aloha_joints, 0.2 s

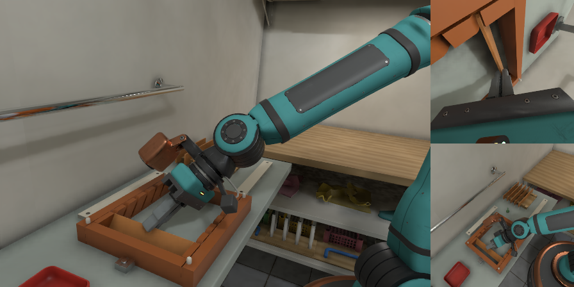R joints -41 -13 136 47 16 -1, 450 396 37, 40 61 -68, -15 78 61, 3. Camera 96 704 345, 56 -77 -30, -80 -60 6
[-0.714, -0.229, 2.373, 0.819, 0.277, -0.009, 0.02]

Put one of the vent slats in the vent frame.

[-0.714, -0.228, 2.372, 0.816, 0.277, -0.006, 0.18]
